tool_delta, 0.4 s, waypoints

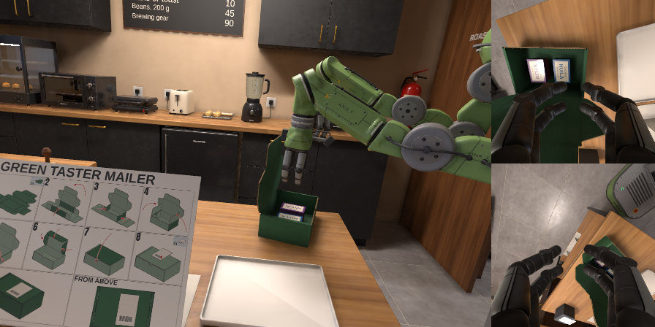R 272 203 1136, -12 99 -3, 46 3 -89, 34, tips 18 -25 146, 18 25 146, -18 25 147, -18 -25 146. L 156 266 810, -2 100 8, -32 7 -94, 22, tips 18 21 145, 18 -17 145, -18 -18 145, -18 19 145. Base. Camera 1243, 2 28 96, 100 -8 0

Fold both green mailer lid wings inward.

R497501500500500498498t500502500i500498500m500498500r500502500 L500515478504501562507t500502501i500494502m500495502r500503502 B500500500
